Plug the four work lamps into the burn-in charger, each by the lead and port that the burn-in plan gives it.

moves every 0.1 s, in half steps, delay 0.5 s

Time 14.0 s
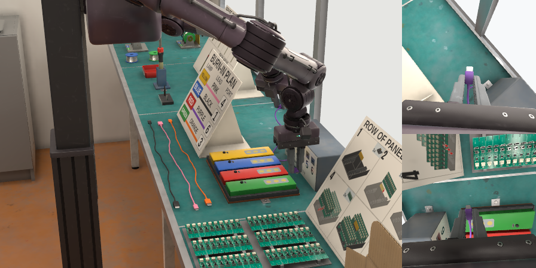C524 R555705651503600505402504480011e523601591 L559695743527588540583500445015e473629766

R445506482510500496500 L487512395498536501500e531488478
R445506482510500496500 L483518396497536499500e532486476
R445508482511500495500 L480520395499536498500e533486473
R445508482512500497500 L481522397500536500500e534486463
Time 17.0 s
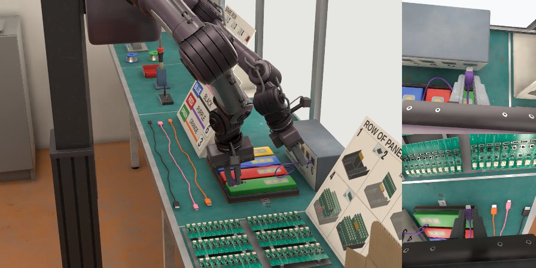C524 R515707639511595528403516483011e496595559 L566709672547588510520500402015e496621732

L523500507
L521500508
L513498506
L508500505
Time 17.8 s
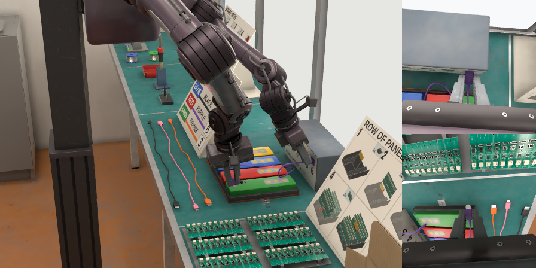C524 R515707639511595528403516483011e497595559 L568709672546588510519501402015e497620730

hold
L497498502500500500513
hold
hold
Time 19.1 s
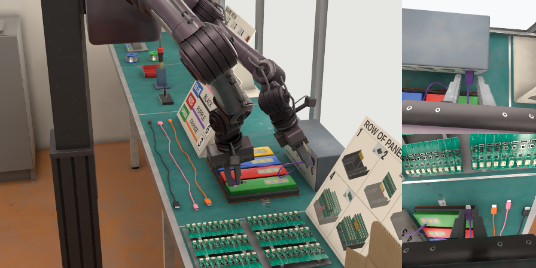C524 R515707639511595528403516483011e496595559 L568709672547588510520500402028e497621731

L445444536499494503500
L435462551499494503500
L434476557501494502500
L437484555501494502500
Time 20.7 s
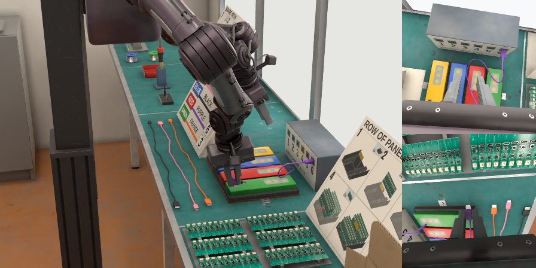C524 R515707639511595528403516483011e496595559 L542685691544589512527500404028e476633753

R516500495499498498500 B494508494
R517500494499496498500 B493509493
R520498495 B492510492
R524498493500498500500 B492511492
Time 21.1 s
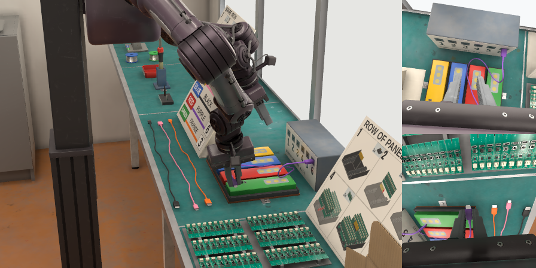C524 R516707639511595528403516483011e496594559 L541685691543589512527500404028e475633754

R524498493500496500500 B492512491
R524498493500496500500 B491512491
R525498492500496500500 B490512491
R525498492 B491512491
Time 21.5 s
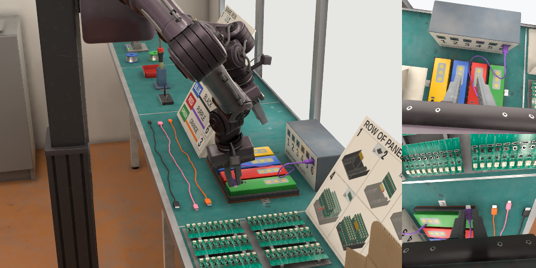C524 R515707639511595528403517482011e491594561 L538685692544589511525500403028e474633756

R522498494500496500500 B491511491
R522500494 B492510492
R521500492500498500500 B493510493
R517498494500498500500 B494509494
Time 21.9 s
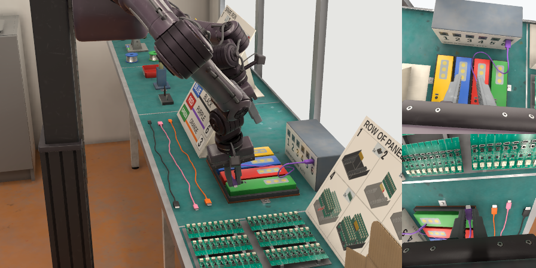C524 R516707639511595528403516483011e485594565 L534686694544589510522500402028e471633759

R514498496499498498500 B494507495
R511498498 B495505496
R506498499500498500500 B497504497
B499502498
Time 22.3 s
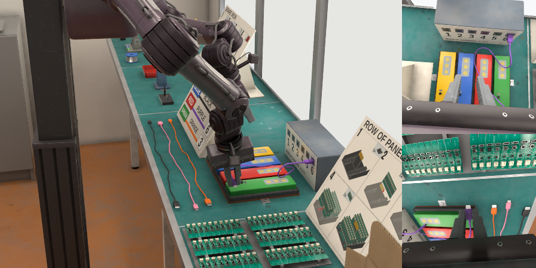C524 R515707639511595528403516483011e478593568 L529685696544589509519500402028e469633762

hold
hold
hold
hold
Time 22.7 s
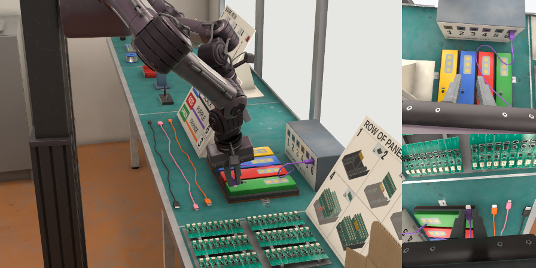C524 R515707639511595528403517483011e474593571 L527685697544589508518500402028e467633764

hold
R492512502492500502500 L482504513
R485526502483502506500 L464514525
R479540504475502508500 L446522538500498500500
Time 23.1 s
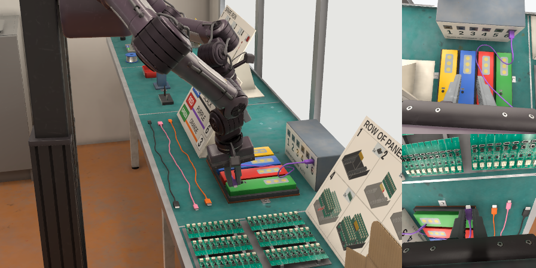C524 R515707639511595528403516483011e474593571 L527686697544589508518500402028e467633765

R476548503471502511500 L435526547
R473552502471502511500 L428528551500498500500
R477550500475502508500 L426530555500494500500
R486544499484502505500 L423532559500490500500
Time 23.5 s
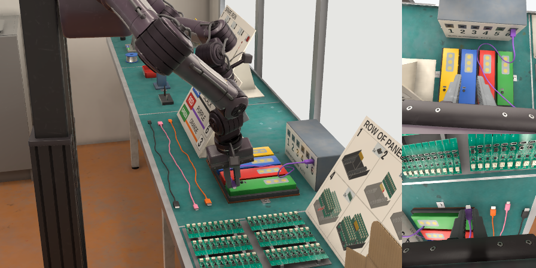C524 R514709639510597524403514482011e475594572 L525686698544589508518501402028e466634766

R494536501 L426532562500484500500
R498528501 L430530569500476500500
R498520501500500500513 L435526573500466500500
R497512499 L448522572500458500500
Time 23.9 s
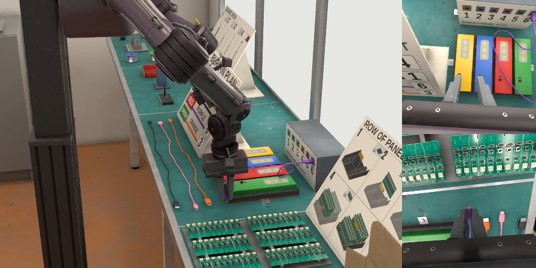C524 R510719639503600506402504482011e483602581 L512692707544589509519501402028e462630780

L459518567500452500500
L466514563500450500500
L468512559500450500500
L470512558500450500500
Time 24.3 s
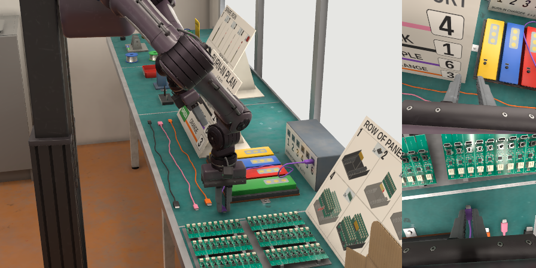C524 R509728639500600499401500483011e486608588 L495699723543589516535501406028e460621793

L470512558500452500500
L469512561502452499500
R498498501497500499500 L470512558501450497500
R500496500492500498500 L469512557499450498500
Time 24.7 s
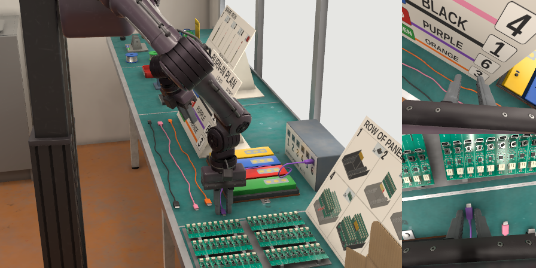C524 R508729639500600499401500483024e486609589 L486703738534589530567500425028e448621799

R500492500483500496500 L469512557500450500500
R498494501474500495500 L467512560500450500500
R497496502466500495500 L463514565500452500500
R498496501463500492500 L457518576502460499500
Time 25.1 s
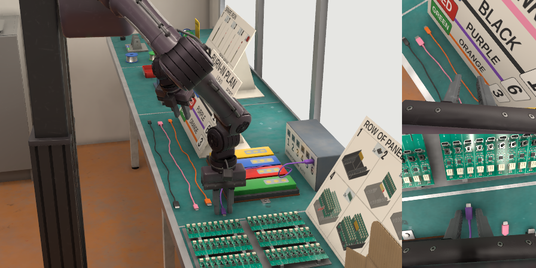C524 R508729639500600499401500483024e486609588 L480706750522589540588500452028e431623801

R499496503460500492500 L454522582502468499500
R498496504461500494500 L459522579502476499500
R498494504466500495500 L462520568500482500500
R498496501476500496500 L472514550500490500500
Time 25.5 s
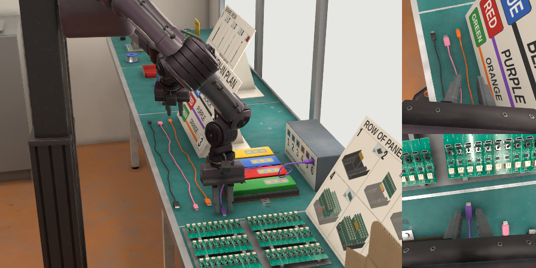C524 R508729639503599484401500483024e489611593 L473709764503589545600500494028e414623797

R499498498483500496500 L479510534502494499500
L489502516
L497500502
hold
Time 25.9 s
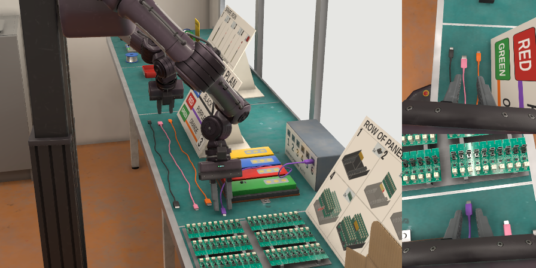C524 R508728640507590456402500483024e493618610 L464714782492589544599500517028e401620795

hold
hold
R497498499
L498498497
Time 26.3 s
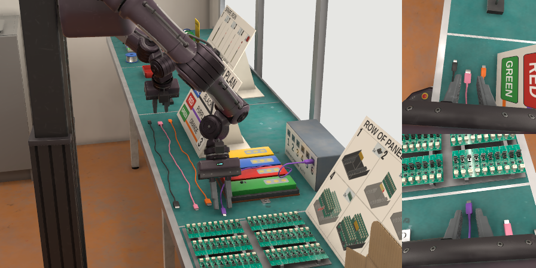C524 R508727640509585448401500483024e493622620 L460716789491589544598500521028e396617794

L500498496
hold
hold
hold
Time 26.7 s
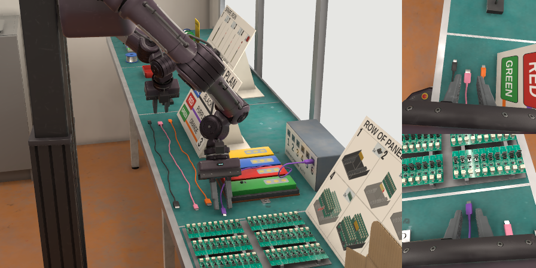C524 R508727640509585448401500483024e493622620 L460716789491589544598500521028e396617795

R498500497506500506500
R500500496510500513500
R500500493516500518500
R499500494519500523500
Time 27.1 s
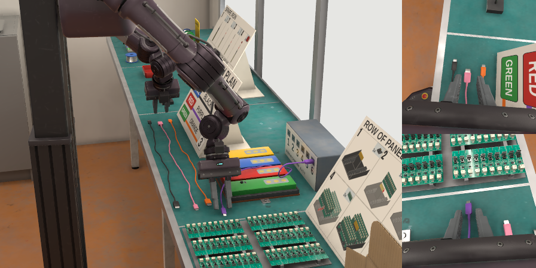C524 R508727640509585448402500483024e493622620 L460716788491589544598500521028e397617795

R500498496520500525500
R500496496521498522500
R500498496518500517500
R498498497512500512500
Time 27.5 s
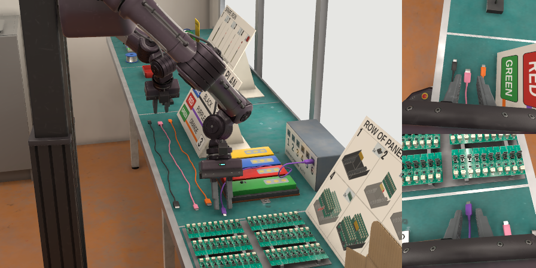C524 R508727640505587451402496483024e494620617 L460716788491589544598500521028e397617795

R499498498506500506500
hold
hold
R500498500500500500476
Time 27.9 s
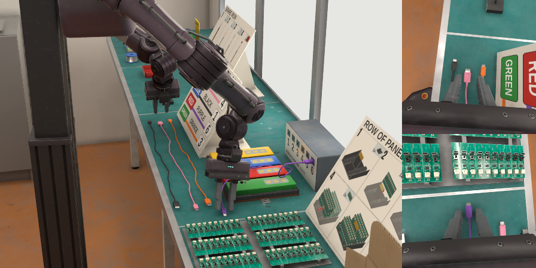C524 R509727639488593466404480480024e494617610 L460716788491589544598500521028e397617795

hold
hold
hold
hold
hold
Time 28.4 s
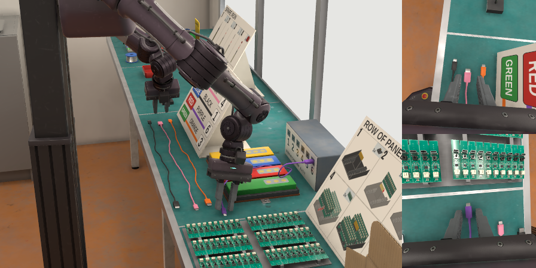C524 R509727639484594470405477479024e494616608 L460716788491589544598500521028e397617795

hold
R497500499
hold
hold
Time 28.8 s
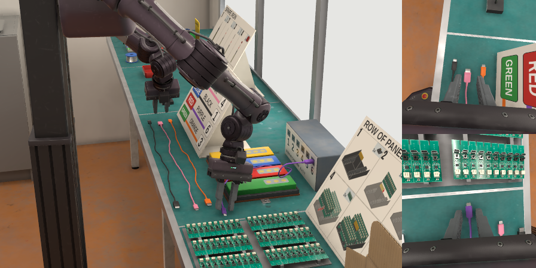C524 R509727639484594470405477479024e494616608 L460716788491589544598500521028e397617795

hold
hold
hold
R498500497
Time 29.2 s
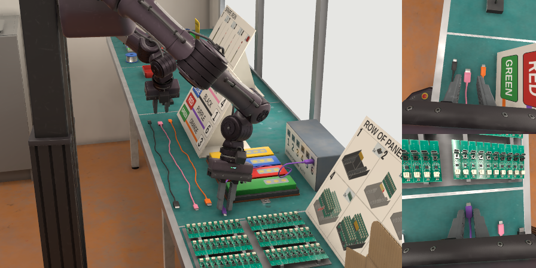C524 R509727639484594470405477479012e494616608 L460716788491589544598500521028e397617795

R497500495
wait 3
R498496501502506496500
R499488503507512493500
R500482507514518489500
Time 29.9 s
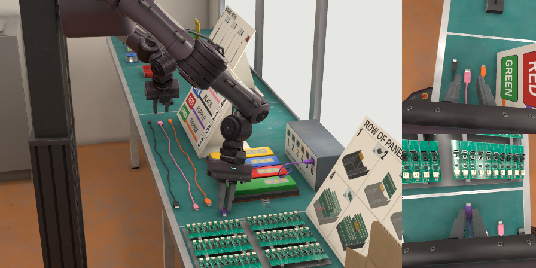C524 R509727639484594470405477479011e494616608 L460716788491589544598500521028e397617795

R502478511517522485500
R503474512520524483500
R503472512520526483500
R503470512520526483500
R503470512520526483500
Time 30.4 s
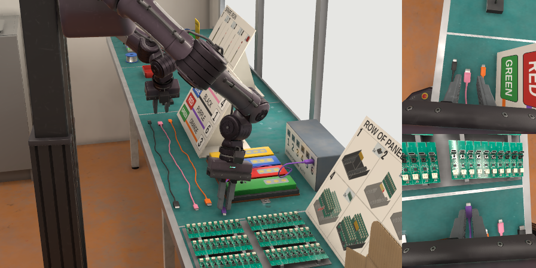C524 R509726639485595473403480483011e493615605 L460716788491589544598500521028e397617795

R505472511520526483500
R505472511520526483500
R505470511519526481500
R503470512519526481500
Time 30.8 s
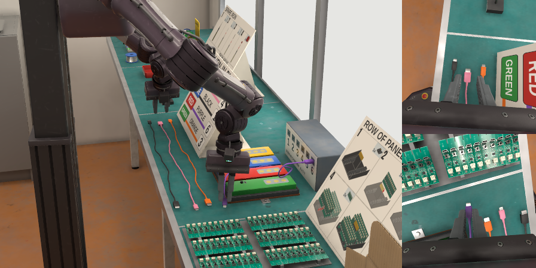C524 R509720642494599488400494500011e488611593 L460716788491589544598500521028e397617795

R505470511520526483500
R506472513520526483500
R504476518520526483500
R505480523521526480500
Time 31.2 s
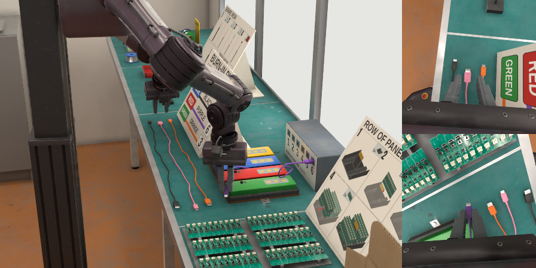C524 R511714644506600503402505520011e480607582 L460716788491589544598500521028e397617795

R506482529521526480500
R507486534520526483500
R508490540520526483500
R510492543519524481500
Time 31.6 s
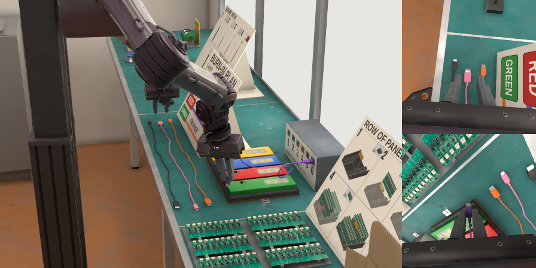C524 R512708647521597515410514541011e473602574 L460716788491589544598500521028e397617794

R510492543519526481500
R508492544519526481500
R507492542519526481500
R509492541519526481500
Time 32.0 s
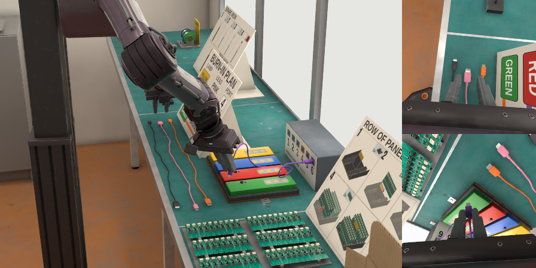C524 R514704653538590523422517561011e468602572 L460716788491589544598500521028e397617794

R509492541519526481500
R510492539519528481500
R508492540519528481500
R508492540521526480500
